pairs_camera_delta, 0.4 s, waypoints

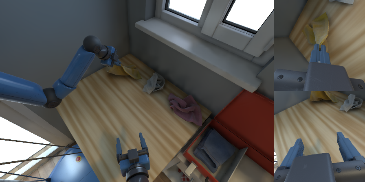R -28 196 522, -20 -47 86, 97 -18 13, 81. L -110 -162 766, 37 17 91, -26 96 -8, 3. Base. Camera 1472, -1 -60 -80

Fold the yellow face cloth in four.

R: position x=+0 y=+0 z=+0 rotation rx=+0.1 ry=+0.1 rz=+0.1 | L: position x=-19 y=-18 z=-77 rotation rx=+12.0 ry=+9.5 rz=+5.2 grip=+2 | base forward=+0 left=+0 turn_left=+0.0
